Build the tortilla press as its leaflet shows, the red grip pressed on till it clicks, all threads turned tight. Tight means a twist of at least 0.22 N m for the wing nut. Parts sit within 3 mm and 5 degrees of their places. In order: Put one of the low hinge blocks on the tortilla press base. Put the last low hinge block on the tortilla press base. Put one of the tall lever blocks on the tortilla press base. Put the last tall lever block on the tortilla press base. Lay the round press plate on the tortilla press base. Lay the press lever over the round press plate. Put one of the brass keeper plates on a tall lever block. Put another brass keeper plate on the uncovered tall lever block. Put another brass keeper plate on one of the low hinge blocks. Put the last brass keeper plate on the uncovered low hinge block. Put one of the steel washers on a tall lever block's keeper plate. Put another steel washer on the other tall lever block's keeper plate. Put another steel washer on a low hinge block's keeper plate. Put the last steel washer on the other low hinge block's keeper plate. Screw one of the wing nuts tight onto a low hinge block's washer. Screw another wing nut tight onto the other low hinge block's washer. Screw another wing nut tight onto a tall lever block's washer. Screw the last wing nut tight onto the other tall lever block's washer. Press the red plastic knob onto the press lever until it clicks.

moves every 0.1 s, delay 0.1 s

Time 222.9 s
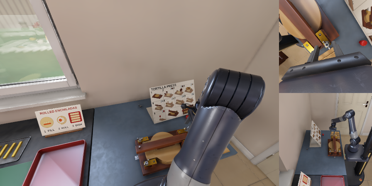C538 R577647357485599501505500600046e552536302

R502500501501472489500
R501502501502481492494
R500505500501490496500
R500507500
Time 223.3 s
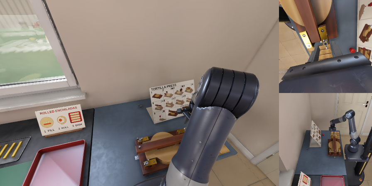C538 R577648358500600500468500595040e548535302

R500506500
hold
R500500499
hold
hold
